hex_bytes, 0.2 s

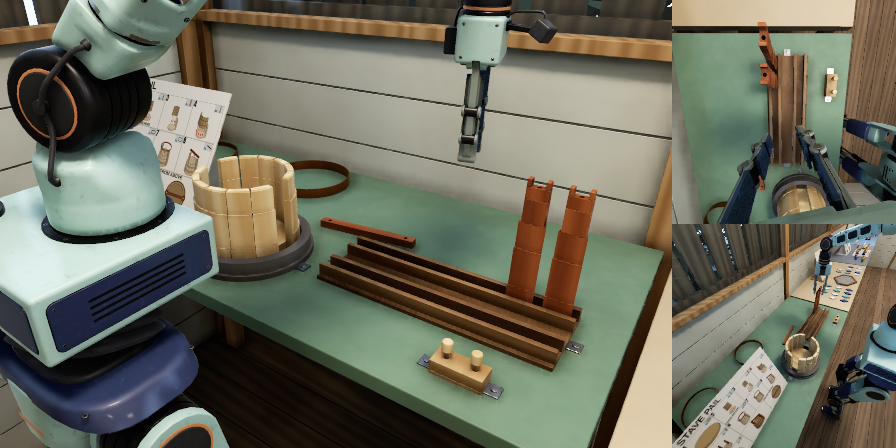R 201 262 787, -1 100 0, -36 -1 -93, 42. Base. Camera 545, 0 45 89, 100 1 0

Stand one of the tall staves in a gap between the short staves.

AB37CC7C38107F39ACB23800800800
